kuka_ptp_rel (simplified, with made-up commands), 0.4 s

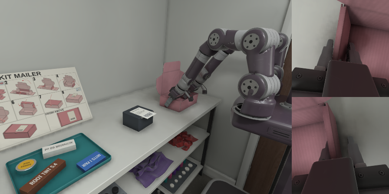R joints -3 6 72 71 -61 2 63, 525 -170 28, 51 0 -86, 0 -100 0, 32. L joints -20 13 62 73 -81 11 98, 524 66 29, 52 2 -86, 1 -100 -2, 32. Torso joints 631. Base. Camera -14 902 423, 62 -70 -34, -74 -67 4

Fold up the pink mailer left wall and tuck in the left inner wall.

R: PTP_REL {A1 -1.22, A2 -0.46, A3 4.03, A4 -3.71, A5 0.08, A6 0.24, A7 0.25}
R: GRIP(11.7)
L: PTP_REL {A1 -1.36, A2 1.12, A3 -1.64, A4 1.38, A5 2.37, A6 6.43, A7 -0.45}
L: GRIP(16.9)
